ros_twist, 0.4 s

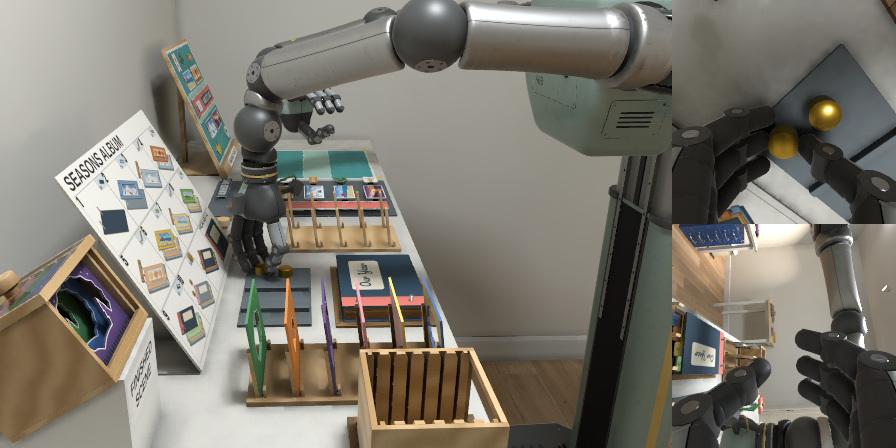R 531 -93 229, -55 84 0, -1 0 100, 20, tips 0 -20 145, 23 18 146, 0 18 147, -23 18 147. L 657 107 21, 0 1 -100, -63 78 1, 21, tips 0 20 144, 23 -16 146, 0 -19 147, -23 -18 146. Base. Camera 628 1124 471, -9 -93 -35, -100 9 1

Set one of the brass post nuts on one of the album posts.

right_twist: {linear: {x: 0.000, y: -0.001, z: 0.000}, angular: {x: 0.00, y: 0.00, z: 0.00}}
right_gripper: {position: 0.020}
right_thumb: {thumb_x: 0.000, thumb_y: 0.000, thumb_z: 0.000}
right_index: {index_x: 0.000, index_y: 0.000, index_z: 0.000}
right_middle: {middle_x: 0.000, middle_y: 0.000, middle_z: 0.000}
right_ring: {ring_x: 0.000, ring_y: 0.000, ring_z: 0.000}
left_twist: {linear: {x: -0.027, y: 0.032, z: 0.092}, angular: {x: 0.00, y: 0.00, z: 0.15}}
left_gripper: {position: 0.005}
left_thumb: {thumb_x: 0.000, thumb_y: -0.003, thumb_z: 0.000}
left_index: {index_x: 0.000, index_y: 0.003, index_z: 0.000}
left_middle: {middle_x: 0.000, middle_y: 0.006, middle_z: -0.001}
left_ring: {ring_x: 0.000, ring_y: 0.003, ring_z: 0.000}
cmd_vel: {linear: {x: 0.000, y: 0.000}, angular: {z: 0.000}}
